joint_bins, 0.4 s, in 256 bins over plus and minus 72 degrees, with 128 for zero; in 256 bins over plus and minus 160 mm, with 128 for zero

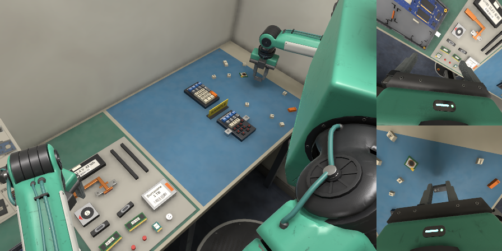R joints -34 42 25 100 43 -80 84, 280 -628 81, 0 -9 -100, -100 7 0, 34. L joints 46 50 -52 103 64 -97 42, 560 309 257, 0 0 -100, 0 -100 0, 110. Torso joints 871. Base. Camera 214 486 943, 21 -62 -76, -92 -39 6

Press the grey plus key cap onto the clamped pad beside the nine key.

131 114 115 152 109 115 162 0 128 128 128 128 128 128 128 255 129 128 128 128
